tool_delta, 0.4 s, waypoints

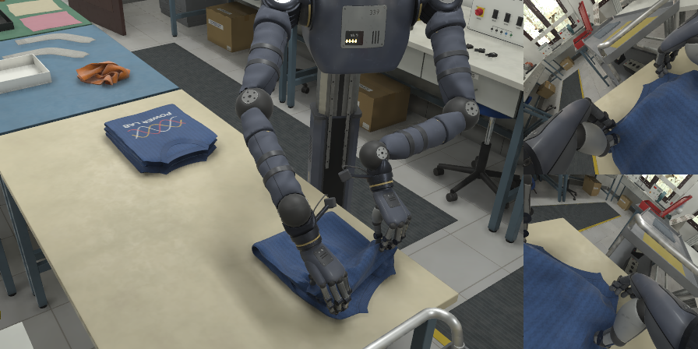R 156 944 979, 0 99 11, 68 7 -73, 78, tips 15 0 124, 21 93 126, 4 93 126, -13 94 122, -28 95 107. L 300 912 1114, -9 99 -5, -50 0 86, 1, tips 17 -37 124, 22 -55 127, 2 -52 127, -13 -48 122, -27 -49 110. Base. Camera 1783, 0 54 84, 100 0 0

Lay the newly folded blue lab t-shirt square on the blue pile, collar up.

R500503512499499499501t500500500i500500500m500500500r500500500l501499501 L500500500500500500499t504459477i497528486m503516491r500502499l500500500 B500500500
